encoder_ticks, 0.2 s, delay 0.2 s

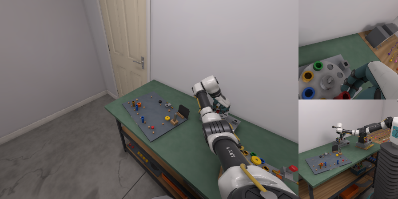R joints 47 37 45 -14 -105 99, 413 -659 997, -1 -2 -100, -66 -75 2, 14, tips 15 32 124, 24 62 125, 6 60 125, -10 42 56, -22 42 51. Torso joints 409. Base. Head -22 38. Camera 76 -38 1524, 72 -29 -62, -38 -93 0
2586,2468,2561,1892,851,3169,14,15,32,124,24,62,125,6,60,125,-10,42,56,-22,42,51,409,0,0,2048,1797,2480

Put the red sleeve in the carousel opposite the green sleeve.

2581,2459,2531,1893,882,3186,0,16,45,120,23,54,122,6,54,122,-11,43,56,-21,41,51,409,0,0,2048,1797,2480
